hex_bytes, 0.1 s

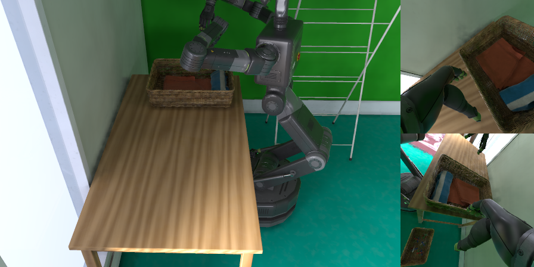R 58 810 2070, 3 100 8, -38 9 -92, 89, tips 15 -5 125, 21 99 126, 4 99 126, -13 99 122, -28 100 105. L 25 805 1592, 20 98 6, 98 -19 -5, 96, tips 15 12 123, 21 -105 124, 4 -105 125, -13 -106 122, -27 -101 104. Base. Camera 1080, 0 62 78, 100 0 0

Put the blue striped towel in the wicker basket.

8067EE7F48008008000367FF7ED80080181280080080C8007FF81D8017FE8117F278D7FF7DA80F7FF801006800800800800800800800800800800800800800800800800800800
